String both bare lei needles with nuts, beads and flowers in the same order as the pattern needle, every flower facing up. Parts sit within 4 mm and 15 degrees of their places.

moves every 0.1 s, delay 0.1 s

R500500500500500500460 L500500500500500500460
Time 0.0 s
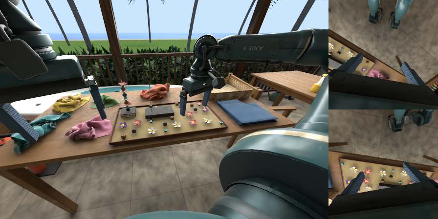C535 R530562340500600500416500445110e599507310 L453540294500600501416500446110e399498242 E468535

R501499500501505502460 L495500500502495499460
R502497501502513505460 L487501500504487497460
R502496501502520508466 L480502500506479495464
R501496500502523510500 L477503500508476493500
R500497500502525511500 L476503499508474492500
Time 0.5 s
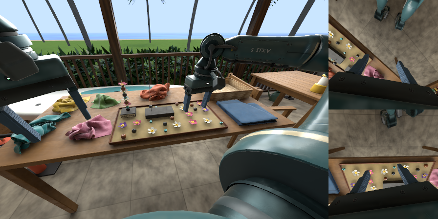C535 R531561341490599504406492468068e605513308 L446540294505599510433511427070e393500234 E468535

R499497500501527512500 L476503498508472492500e480507467
R496497500499529514500 L476503497508471491500e482507466
R493497499497530515500 L477503497508470490500e483509465
R489497499495530516500 L478504496507470488500e484512465
R486497499493529517500 L478504495507470487500
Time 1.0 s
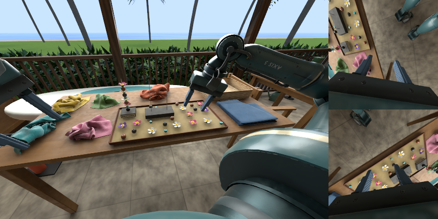C535 R528559341469594512407468518061e610536309 L433542292513595529482531407061e383505216 E468535

R482496498491529518500 L480504494507470487500
R478495497490529518500 L482504494506469486500
R475493497488527518500 L484503494506470485500
R472492496487526518500 L485503494506471485500
R472491495486523516500 L487502495505474486500
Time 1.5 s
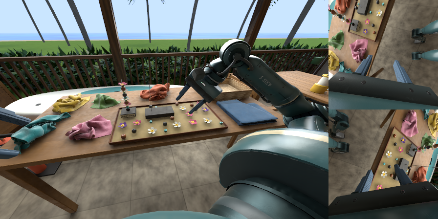C535 R517556339447583516442451565061e607551313 L424544289516586548540539417061e378513199 E468535

R474490495487518514500 L490502496504478487500
R477491495488516512500e497493505 L492501496503481488500e500506481
R474490494487517512500e484514517 L493501496503481488500
R470488492485518512500 L493500497504479487500
R469488490484518511500 L493501497504478486500
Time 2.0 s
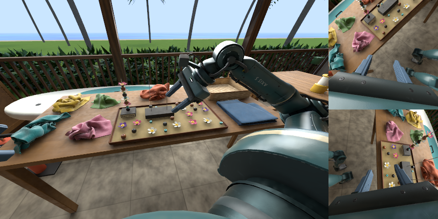C535 R503551336434574516478461590061e602551318 L420544287515579560576530442061e378518189 E468535

R471488490484517509500 L493500497504479486500
R474489491484517508500 L495499497503481486500
R477490493485517507500 L496499498503483487500
R480492494487516506500 L496499498503485488500
R483493495488515505500 L497499499503486489500
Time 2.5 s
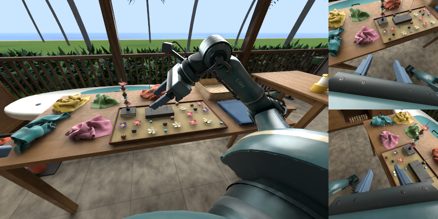C535 R490546331430569518511486598061e586556329 L417544286512572569595511472061e378523182 E468535

R487494496489515504500 L497499499502488490500
R490495498491514503500 L498499500502489492500
R494496499494509502500 L499499500501493495500
hold
hold
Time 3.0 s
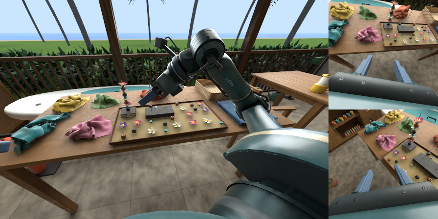C535 R486543330430568522530500595061e579555333 L416543285509568573599500488061e378524180 E468535

hold
hold
B504497496
B511492488
B521485477
B530478468
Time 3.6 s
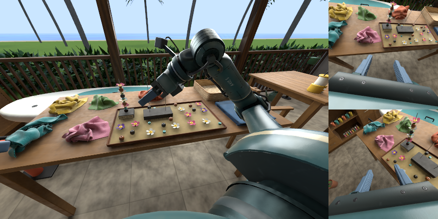C534 R486543330430568522530500595061e579555334 L416543286509568573599500487061e378524181 E468535

R500501502 B537471459
B543467453
B547463448
B549462446
B549462446
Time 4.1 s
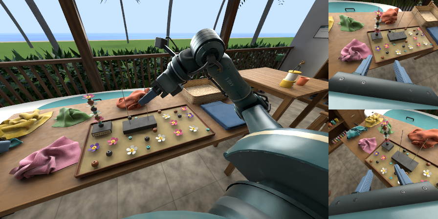C535 R486543330430568522530500595061e579555333 L416543285509568572599500487061e378524180 E468535

B547463448
B543466452
B538470457
B532476465
B523483474
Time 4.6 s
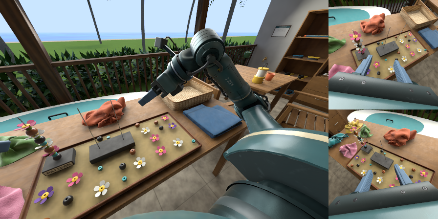C535 R486543330430568521530500596061e579555333 L416543285509569572599500487061e378524180 E468535

B514490484
hold
hold
hold
hold
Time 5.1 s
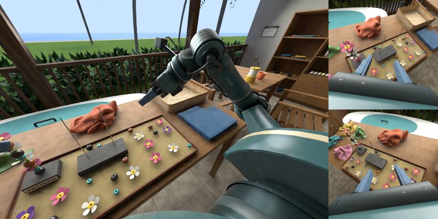C535 R486543330430568522530500596061e579555334 L416543285509568572599500487061e378524181 E468535

hold
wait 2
E504501
E524504
E554510
E586516
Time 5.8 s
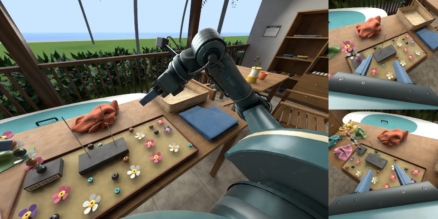C535 R490543331431568525534500594061e584555330 L419543289512568572599500483061e376524186 E470536

E604520
E602519
E579515
hold
hold
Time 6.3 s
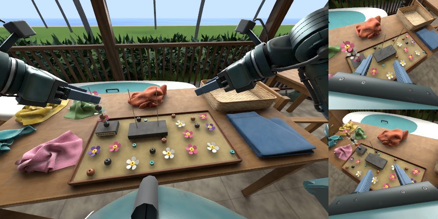C540 R538541326450568553573500568061e621553282 L455541321544568558580500440061e370522249 E497541

hold
hold
hold
hold
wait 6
R496505499500500500480 L499505499500501500480
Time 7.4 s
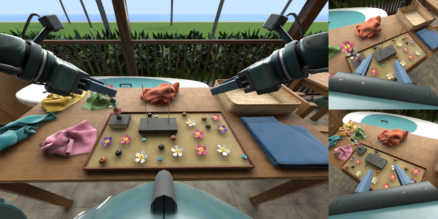C541 R542541324452568556576500565061e623553277 L459541324546568556577500436061e371522255 E500541

R490511499 L499512497
R482519498499502499500 L497521495500502500500
R476525498499503499500 L496527494500504500500
R468531497499505498500 L495535492500506499500
R463536496498506498500 L495540491500508499500
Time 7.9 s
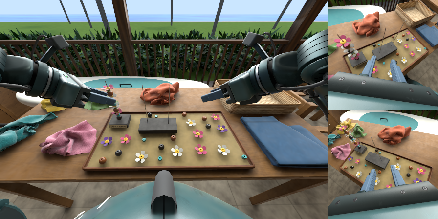C541 R533552323456570557579500562041e617557283 L458553321550568554573500432041e369529250 E500541

R460537494497507498500 L495543490500509500500
R461538494497507498500 L495543490500510500500
R463539494497507498500 L495543490500510500500
R465542494497507498500 L495544490500509500500
R467543494497507499500 L495544491500509500500
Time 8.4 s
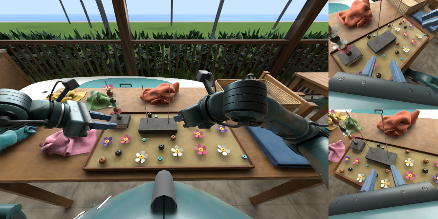C541 R513572321466574558586500551041e597567297 L455575316558568545561500421041e367538241 E500541

R469545494498507499500e470515510 L495543491500508500500
R472547495498505499500e476513505 L495543492500507500500
R475547496499503499500e480518500 L496542493500505500500
R481543496e486521494 L497538494
R487536498e493517492 L498531496
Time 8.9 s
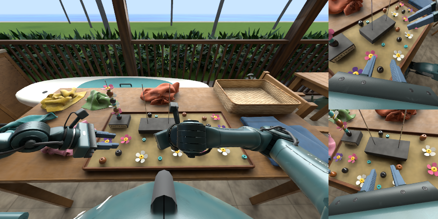C541 R499596318472576558590500544041e585576298 L453597312563568538552500415041e367540240 E500541

R493526499 L498522498
R496518499 L499515499
R498510499 L500508499
R499505500 L500504500
R500502501
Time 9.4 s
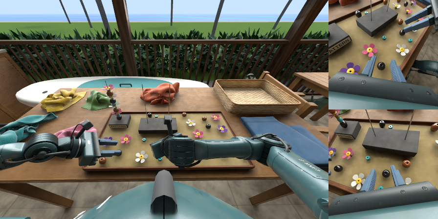C541 R497605318471576558590500544041e584580296 L453605311563568538552500415041e367541242 E500541

hold
hold
hold
R502510500499501500497 L500510499500501501497
R503520501 L500519499
R502522501 L500521499500501500497
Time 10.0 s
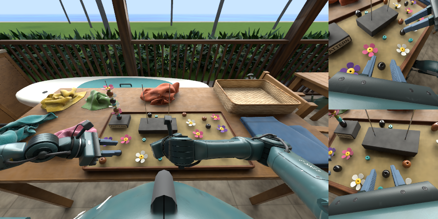C541 R497608318472577557590501544038e586582294 L453608311562568538551501414038e367541244 E500541

R501516501500500500497 L500515499
R500510500 L500510499500500500497
R500505500500500500497 L500505500
R500502500 L500502500500500500497
R500501500500500500497
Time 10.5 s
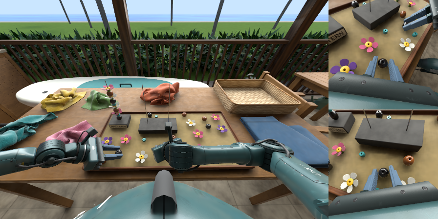C541 R498614318472577557590501544032e586584293 L453614311563568537551500414029e368542246 E500541

L500500500500500500497
R500500500500500500497
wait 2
R500499500 L500499500
R500497500 L500497500
R500493501 L501493501
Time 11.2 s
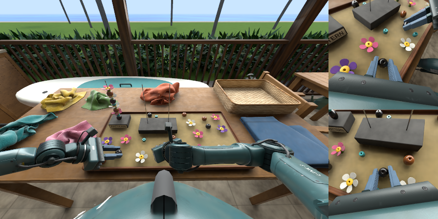C541 R498614318472577557590501543027e586584293 L453613311563568537551500414027e368541246 E500541

R500487501 L502488503
R500477502 L504478506500499500500
R500468503500499500500 L507469510500498500500
R501459506500496500500e500478515 L510460514500497500500
R502453509500494500500 L513455518500495500500
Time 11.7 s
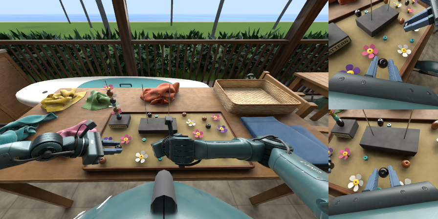C541 R498603319471577557589501545027e586578297 L455603314562568539553500415027e368540246 E500541

R503451511500493500500 L514452519500493500500
R503451512500492500500 L514452519500492500500
R504451513500492500500 L514452520500492500500
R504451514500492500500 L514453521500492500500
R505452515500492500500 L515454522500492500500
